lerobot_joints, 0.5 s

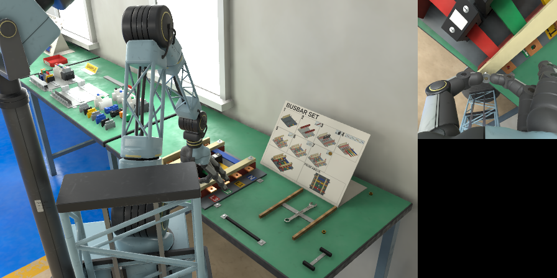R joints 14 25 -10 131 10 23 73, 511 -188 81, 3 -1 -100, -26 -97 1, 12, tips 0 -20 157, 30 111 168, 0 15 160, -30 111 168. Torso joints 481. Base. Camera -882 -93 1066, 86 -9 -49, -13 -99 -4
{"j1.pos": 13.8, "j2.pos": 24.7, "j3.pos": -10.0, "j4.pos": 130.7, "j5.pos": 10.4, "j6.pos": 23.4, "j7.pos": 72.8, "grip.pos": 8, "thumb_x.pos": 0.0, "thumb_y.pos": -20.5, "thumb_z.pos": 157.3, "index_x.pos": 30.3, "index_y.pos": 110.8, "index_z.pos": 167.9, "middle_x.pos": 0.0, "middle_y.pos": 14.9, "middle_z.pos": 159.7, "ring_x.pos": -30.3, "ring_y.pos": 110.5, "ring_z.pos": 168.0, "t1.pos": 480.5, "forward.pos": 0.0, "left.pos": 0.0, "turn_left.pos": 0.0}

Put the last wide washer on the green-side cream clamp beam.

{"j1.pos": 12.8, "j2.pos": 25.8, "j3.pos": -10.5, "j4.pos": 130.1, "j5.pos": 10.2, "j6.pos": 23.7, "j7.pos": 73.9, "grip.pos": 6, "thumb_x.pos": 0.0, "thumb_y.pos": -19.5, "thumb_z.pos": 157.4, "index_x.pos": 30.3, "index_y.pos": 110.7, "index_z.pos": 168.0, "middle_x.pos": 0.0, "middle_y.pos": 13.4, "middle_z.pos": 159.0, "ring_x.pos": -30.3, "ring_y.pos": 110.4, "ring_z.pos": 168.0, "t1.pos": 480.5, "forward.pos": 0.0, "left.pos": 0.0, "turn_left.pos": 0.0}
